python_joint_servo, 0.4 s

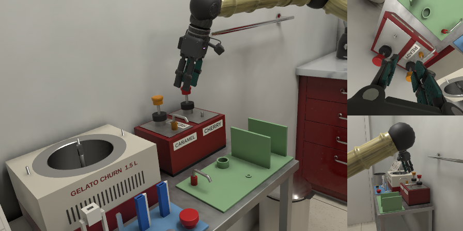R joints 118 18 81 98 98 78 -116, 738 130 270, 33 9 -94, -27 96 0, 43. Torso joints 475. Camera 117 805 496, 67 -65 -34, -72 -69 -10
arm.servo_j([2.056, 0.321, 1.420, 1.706, 1.717, 1.358, -2.031])
arm.gripper.move(0.043)
torso.move(0.475)

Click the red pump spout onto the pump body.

arm.servo_j([2.075, 0.185, 1.410, 1.760, 1.699, 1.372, -1.701])
arm.gripper.move(0.042)
